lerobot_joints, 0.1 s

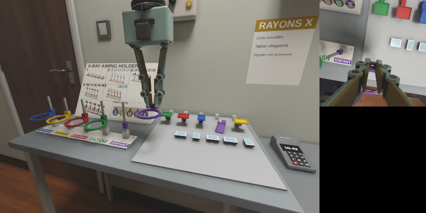R joints 24 21 126 -1 32 -27, 550 -241 160, 1 -2 -100, 6 -100 2, 15. Torso joints 50. Camera 135 -400 284, 90 30 -31, 31 -95 -1
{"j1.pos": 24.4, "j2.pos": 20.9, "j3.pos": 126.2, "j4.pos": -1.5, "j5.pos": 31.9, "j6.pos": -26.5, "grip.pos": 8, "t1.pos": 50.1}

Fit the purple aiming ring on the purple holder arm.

{"j1.pos": 20.5, "j2.pos": 18.7, "j3.pos": 126.6, "j4.pos": 0.2, "j5.pos": 34.7, "j6.pos": -24.5, "grip.pos": 0, "t1.pos": 50.1}
